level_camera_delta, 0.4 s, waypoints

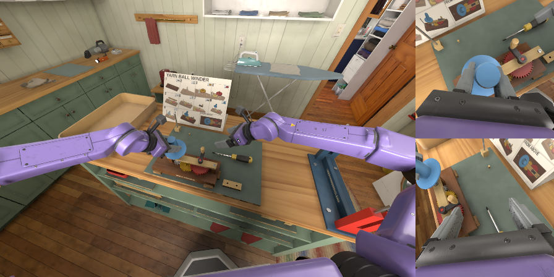R 74 435 428, -60 67 43, 57 0 82, 94. L -137 427 379, 44 72 54, 61 21 -77, 39. Base. Head -6 46. Camera 594, 0 72 70, 100 0 0

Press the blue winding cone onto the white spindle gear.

R501500501 L500512500500499500490 B500500500
